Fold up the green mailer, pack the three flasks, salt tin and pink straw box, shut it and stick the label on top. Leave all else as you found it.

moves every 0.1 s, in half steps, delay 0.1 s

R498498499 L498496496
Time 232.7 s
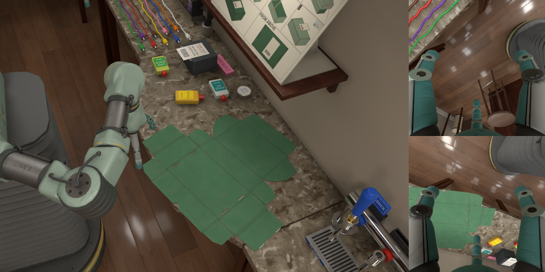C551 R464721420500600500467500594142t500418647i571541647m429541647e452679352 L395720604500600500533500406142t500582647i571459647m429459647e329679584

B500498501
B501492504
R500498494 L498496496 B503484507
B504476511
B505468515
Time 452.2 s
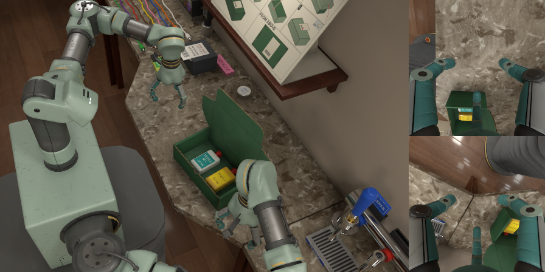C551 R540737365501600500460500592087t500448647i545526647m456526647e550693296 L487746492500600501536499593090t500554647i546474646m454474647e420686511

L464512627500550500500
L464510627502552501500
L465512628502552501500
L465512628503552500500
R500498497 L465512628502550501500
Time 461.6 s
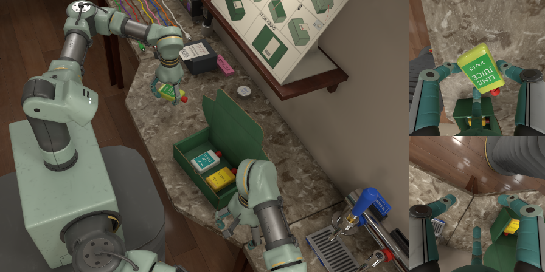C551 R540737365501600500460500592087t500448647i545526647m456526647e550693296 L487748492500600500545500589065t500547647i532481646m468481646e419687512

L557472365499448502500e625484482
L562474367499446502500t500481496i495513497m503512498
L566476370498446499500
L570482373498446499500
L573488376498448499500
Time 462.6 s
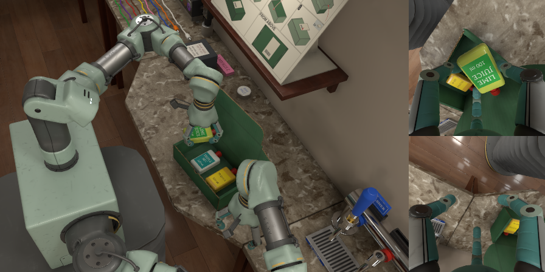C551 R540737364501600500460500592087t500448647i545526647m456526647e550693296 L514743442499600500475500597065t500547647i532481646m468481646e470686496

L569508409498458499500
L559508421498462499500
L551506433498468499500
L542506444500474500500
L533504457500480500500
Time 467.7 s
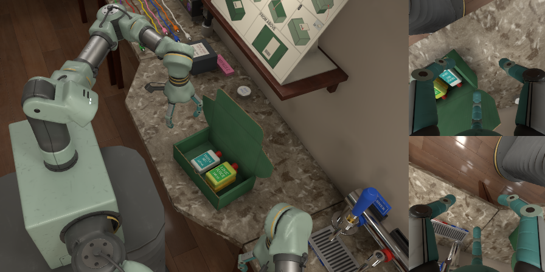C551 R553737336500600500460500592087t500448647i545526647m456526647e537691269 L494737465502600502447499585090t500554647i546474647m454474647e442686508

L456486570502502501500
L465488557
L476490538
hold
hold
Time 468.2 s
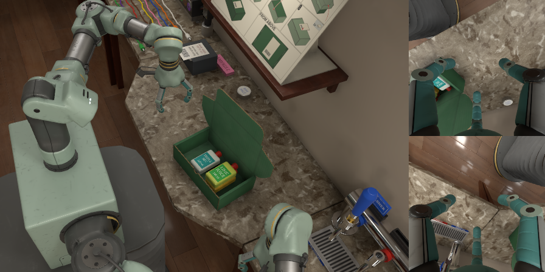C551 R553737336500600500460500592087t500448647i545526647m456526647e537691269 L487735478502600503448499585090t500554647i546474647m454474647e426685511

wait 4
R497496500
L500498497
hold
hold
hold
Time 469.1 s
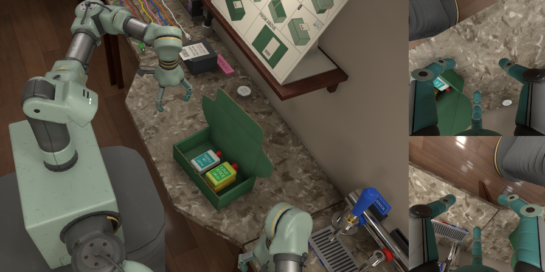C551 R553737337500600500460500592087t500448647i545526647m456526647e537691269 L487735478502600503448498585090t500554647i546474647m454474647e425685511

R497498500
B499504497
B497513491
B494523484
B492532477
B491540472
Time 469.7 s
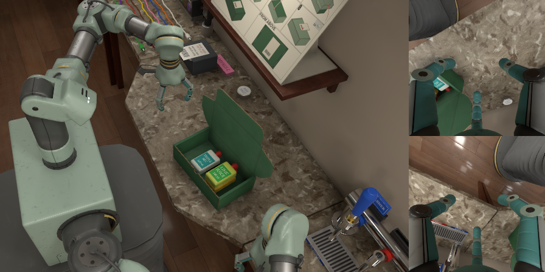C551 R550738337500600500462500593087t500448647i545526647m456526647e532691271 L487735480502600504450498587090t500554647i546474647m454474647e426685515

B489547467
B488554462
B487559458
B486563455
B486566453
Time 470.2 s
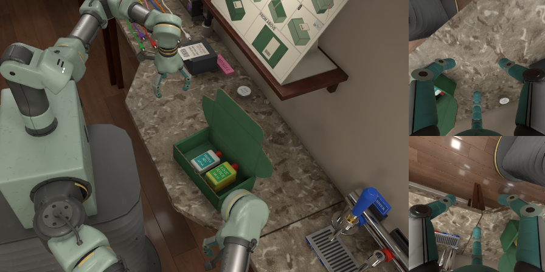C551 R530737344500600500474500597087t500448647i545526647m456526647e503691281 L486735494502600503462498592090t500554647i546474647m454474647e430685537

B486568452
B486568452
B485567452
B486565454
B487561457
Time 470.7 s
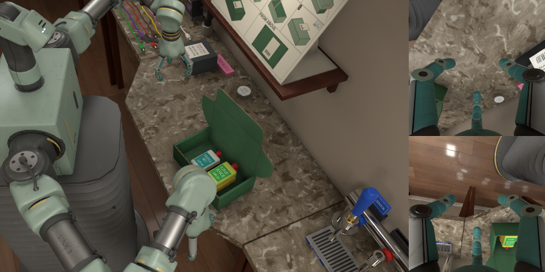C551 R504737359500600500492500600087t500448647i545526647m456526647e467691300 L488735514503600502479498598090t500554647i546474647m454474647e440685565

B488555461
B489549465
B490542470
B492534476
B494525482
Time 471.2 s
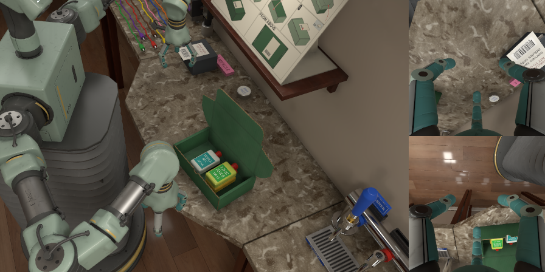C551 R486737373500600499506501600087t500448647i545526647m456526647e441691320 L492735529503600502493499600090t500554647i546474647m454474647e452685586

B496516488
hold
hold
hold
hold
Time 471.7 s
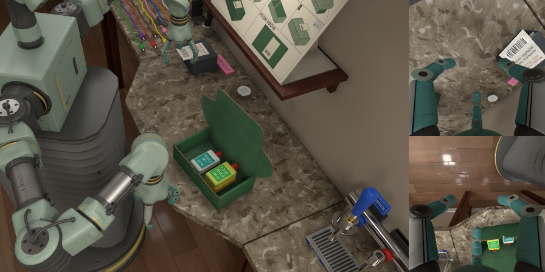C551 R481737377500600499510501600087t500448647i545526647m456526647e434691326 L493735533503600502496498600090t500554647i546474647m454474647e456685591

hold
hold
hold
hold
hold
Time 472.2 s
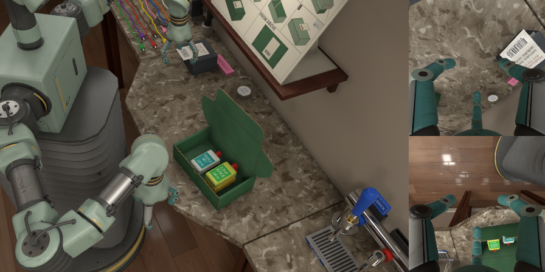C551 R481737377500600499510501600087t500448647i545526647m456526647e434691326 L493735533503600502496498600090t500554647i546474647m454474647e456685592

L508520494503502497500t500497500i497502500m503502500
L522544490505504494500t500495500i496502500m505502500
L538574485506506492500i496502500m505502500
L554590483508506491500t500495500i496502500m504502500
L571598487508506491500i495503500m505503500
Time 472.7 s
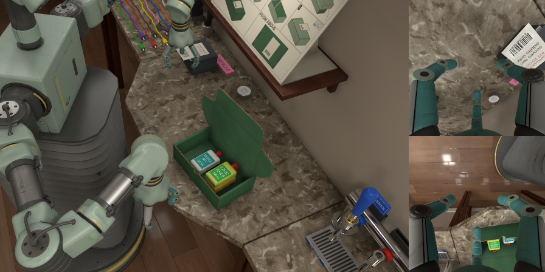C551 R481737377500600500510500600087t500448647i545526647m456526647e434691326 L496741531505600504498496600082t500550647i543475647m458475646e458687590

L586598494506506492500t500489498i486508497m514508497
L603586508t500496499i496503499m504503499
L614570523504504498500t500501500i503499500m497499500
L620548541502502501500
L617528557499502504500i505497501m495497501
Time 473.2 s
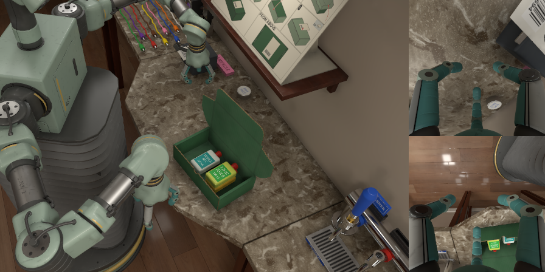C551 R481737377500600500510500600087t500448647i545526647m456526647e434691326 L514759531509599507501492600066t500543646i535480646m465480645e467695583

L606508573496500505500
L588494585495500503500
L569484589493500502500
L551480588493500502500
L538484579
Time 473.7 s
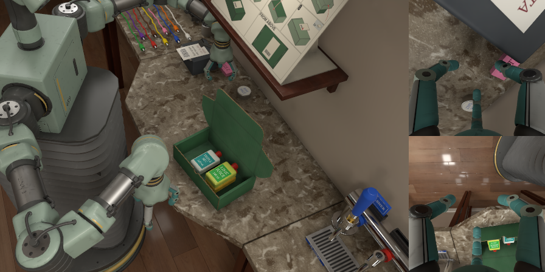C551 R481737377500600500510500600087t500448647i545526647m456526647e434691326 L535762545505600505502495600075t500546647i540477647m461477646e471696579

L529488569497500500500
L520494556
L512498544
L507500529
hold
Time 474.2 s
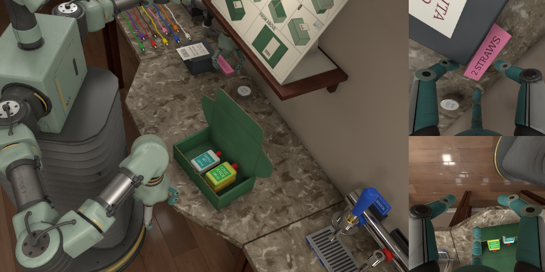C551 R481737377500600500510500600087t500448647i545526647m456526647e434691326 L541761558505600503502497600075t500546647i540477647m461477646e471696579

hold
hold
hold
L500506506
L502514513
L503524515500498500500
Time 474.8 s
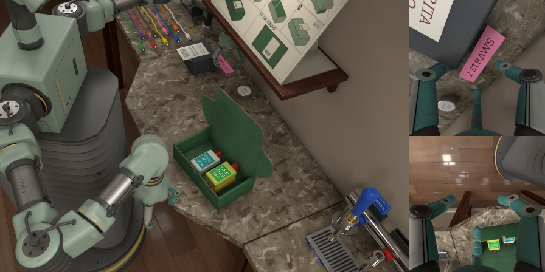C551 R481737377500600500510500600087t500448647i545526647m456526647e434691326 L542761560505600503502497600075t500546647i540477647m461477646e471696579

L502526513
L499526507
L499520504
L499512502
L497506500
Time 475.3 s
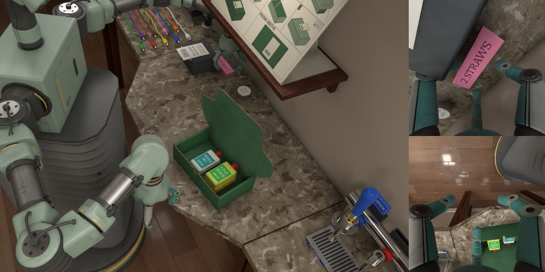C551 R481737377500600500510500600087t500448647i545526647m456526647e434691326 L543767562505600503502497600075t500546647i540477647m461477646e472698578

hold
hold
hold
Lt500496500i496502500m504502500
Lt500488500i490506500m510506500
Lt500488500i490506500m510506500
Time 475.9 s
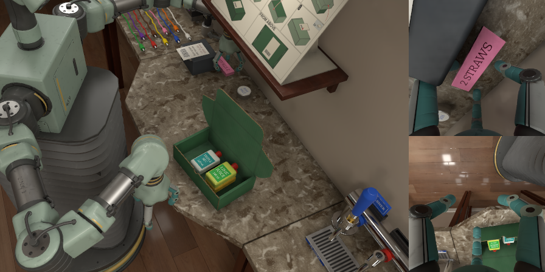C551 R481737377500600500510500600087t500448647i545526647m456526647e434691326 L543768563505600503502497600072t500544647i538478647m462478646e472699578

Lt500488500i489506500m510506500
Lt500498500i498501500m501501500
Lt500497499i495503498m504502499
Lt500495498i491505497m507503498
hold
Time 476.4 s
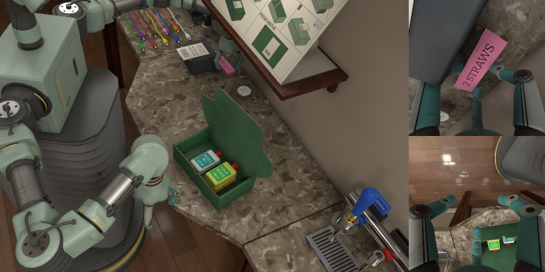C551 R481737377500600500510500600087t500448647i545526647m456526647e434691326 L543768563505600503502497600053t500533647i531482647m470484646e472699578

Lt500493498i490506497m508503498
Li490507497m507500499
Lt500495499
Li491507497
hold
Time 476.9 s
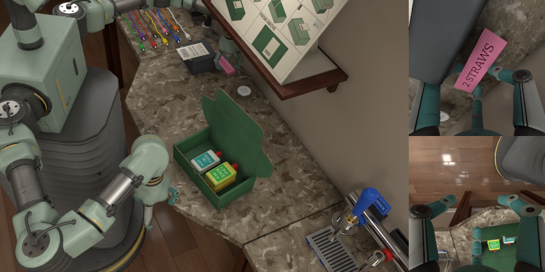C551 R481737377500600500510500600087t500448647i545526647m456526647e434691326 L543768563505600503502497600048t500530646i531482647m473487646e472699578

L502494491m506498498
L509488476
L518484460
L524480450m505497499
L520482446500502500500
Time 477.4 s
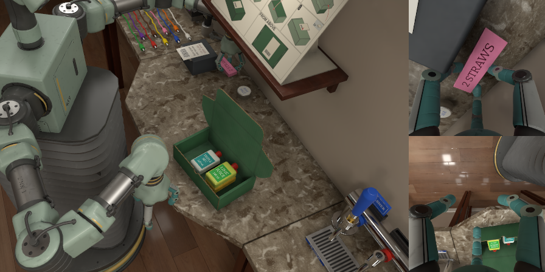C551 R481737377500600499510501600087t500448647i545526647m456526647e434691326 L545766559505600503501497600048t500530646i532483647m474486645e473699576

L511484449i489505497m505502499
L498488449500506497500
L484490445501510496500
L469492435501516493500e499492504
L455494423501520493500e496494507
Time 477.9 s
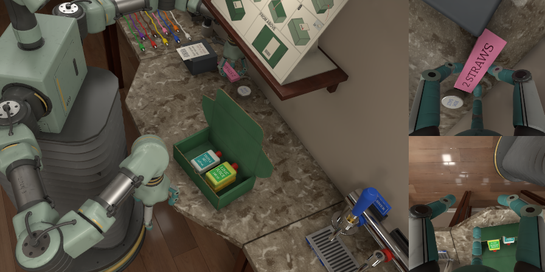C551 R481737377500600500510500600087t500448647i545526647m456526647e434691326 L546764548506600503505497600048t500530646i531482646m474487645e477698572

L443494410502524491500
L429496395502526491500
L417492388502526491500
L416484385502530491500
L414476388502530494500
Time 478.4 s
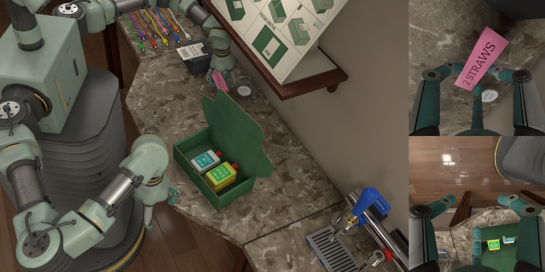C551 R481737377500600500510500600087t500448647i545526647m456526647e434691326 L533763527514599503525493597047t500530646i531481647m476488645e475697575

L413468392502532494500
L412458397501532496500
L409450403501532498500
L410442406500532500500
L411438407500532500500
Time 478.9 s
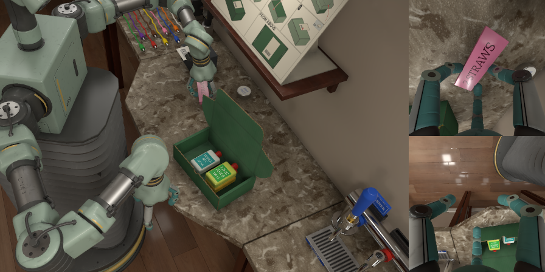C551 R481737377500600500510500600087t500448647i545526647m456526647e434691326 L517756508517598502543491590047t500530646i531481646m476488645e477694572

L415436405502532501500
L422436400502532501500
L430438397500532503500
L438444393502532504500
L451452396502532504500
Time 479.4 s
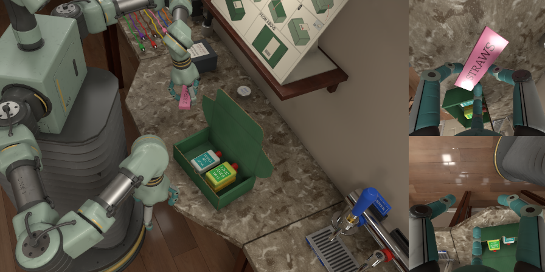C551 R481737377500600500510500600087t500448647i545526647m456526647e434691326 L502744488517599498562491578047t500530646i531481646m476488645e485687560

L463460404502530504500
L480470409502528504500
L494478411502528504500
L509490408502530504500
L524500400502532504500
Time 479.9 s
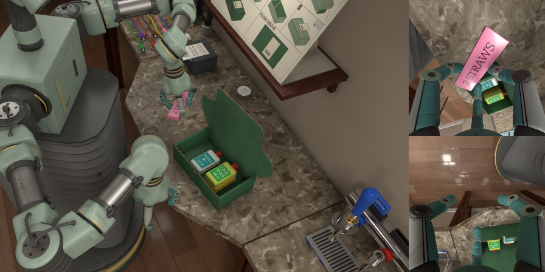C551 R481737376500600500510500600087t500448647i545526647m456526647e434691326 L496738468513599497577491564047t500530646i531481646m475488645e492681542

L538510396503534505500
L549518395503536505500
L557522401505534504500
L558526413505530504500
L555526426503526503500
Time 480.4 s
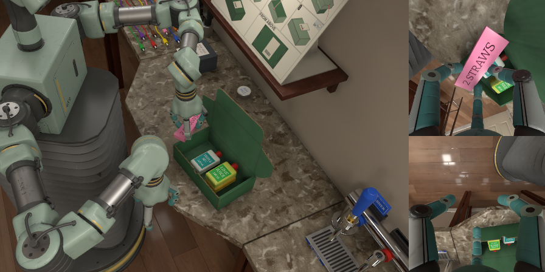C551 R481737376500600500510500600087t500448647i545526647m456526647e434691326 L505741447509600498590493544047t500530646i531481646m475488645e495681521

L549524439500524503500t500495499i490508497
L541520448500520503500
L535516459500516503500
L524512471502512501500
L513506485500506500500
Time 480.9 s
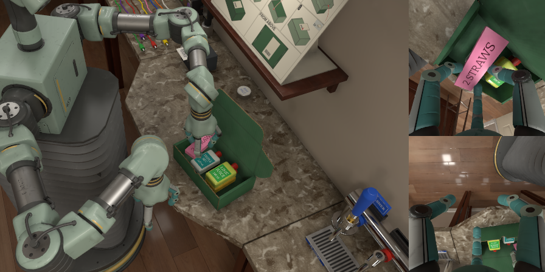C551 R481737376500600500510500600087t500448647i545526647m456526647e435691326 L514746435506600498595495530046t500530646i531481647m476488645e495683506

hold
L500498500
hold
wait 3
L499496504
L498496506
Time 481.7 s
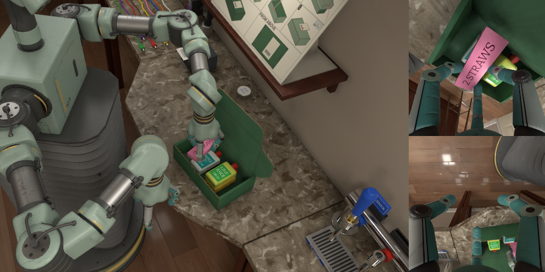C551 R481737376500600500510500600087t500448647i545526647m456526647e435691326 L516746434506600498596495528046t500530646i531481647m476488645e495684504

hold
Li489507497m504499499
hold
hold
L502516501500498500500
L506534502500496500500
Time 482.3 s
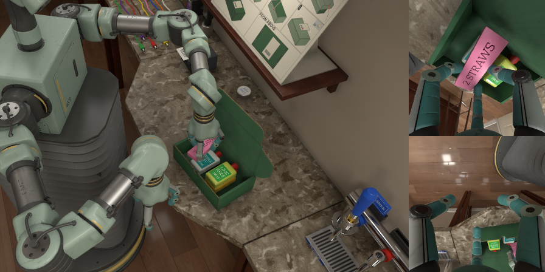C551 R481737376500600500510500600087t500448647i545526647m456526647e435691326 L516746434506600498596495528046t500530646i531481647m475488645e495684504

L506550502
L506554502
L503550503
L500544503
L497534503
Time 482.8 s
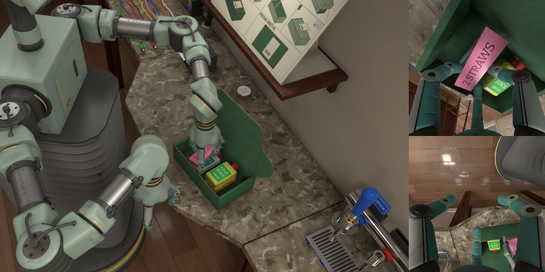C551 R481737376500600500510500600087t500448647i545526647m456526647e435691326 L517755434505600498595495530046t500530646i531481647m475488645e496689503

L497526503
L497516503
hold
hold
hold
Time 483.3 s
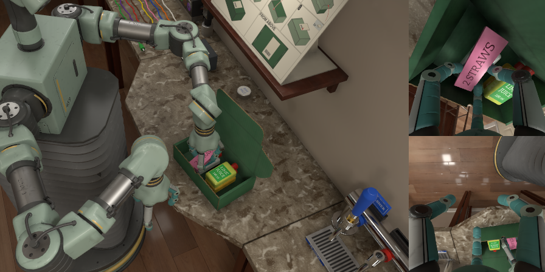C551 R481737376500600500510500600087t500448647i545526647m456526647e435691326 L517760434505600498595495530046t500530646i531481646m475488645e496693503

hold
hold
Re504502501 Le498544499
Le497560500
Le496568499
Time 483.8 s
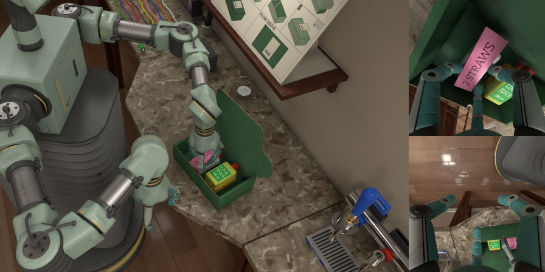C551 R481737376500600500510500600087t500448647i545526647m456526647e435691326 L517760434505600498595495530046t500530646i531481646m476488645e496694503

hold
hold
Lm505498499
hold
hold
Lt500497499i491506498m504498500
